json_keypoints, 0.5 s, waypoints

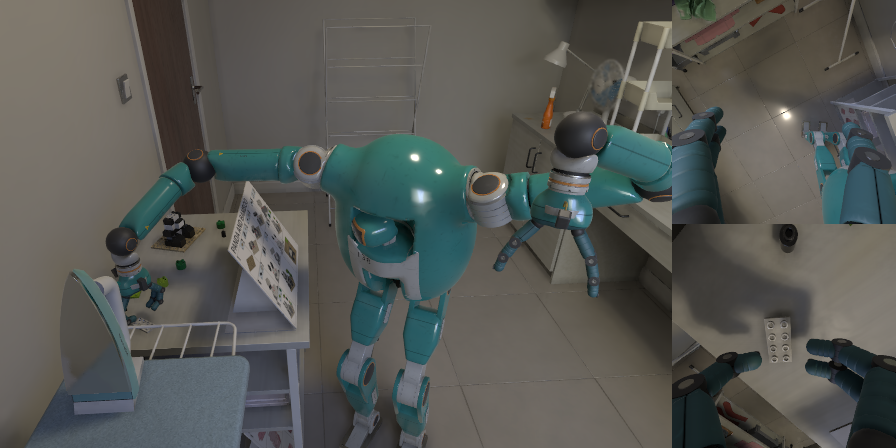R 463 -558 786, -1 1 -100, -100 7 1, 43, tips 0 -31 129, 12 29 130, -12 29 130. L 359 379 1152, 22 0 -97, 0 -100 0, 126, tips 0 75 145, 12 -74 147, -12 -74 147. Base. Camera 1090 358 1618, -77 -40 -49, -45 89 -1
{"right": {"points": [463.5, -559.7, 905.7, 494.1, -560.3, 785.5, 431.5, -556.0, 786.0], "thumb": [0.0, -30.7, 129.0], "index": [11.5, 29.5, 130.5], "middle": [-11.5, 28.8, 130.1]}, "left": {"points": [332.2, 378.9, 1269.2, 359.0, 306.1, 1152.2, 358.8, 452.2, 1152.4], "thumb": [0.0, 75.1, 145.4], "index": [11.5, -74.1, 146.5], "middle": [-11.5, -74.1, 146.5]}, "base": [0.0, 0.0, 0.000]}

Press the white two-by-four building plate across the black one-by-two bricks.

{"right": {"points": [467.2, -558.2, 894.9, 497.8, -558.9, 774.8, 435.3, -554.8, 775.1], "thumb": [0.0, -30.8, 129.7], "index": [11.5, 29.2, 130.4], "middle": [-11.5, 28.7, 129.8]}, "left": {"points": [332.3, 378.9, 1269.0, 359.0, 306.0, 1151.9, 358.8, 452.1, 1152.0]}}
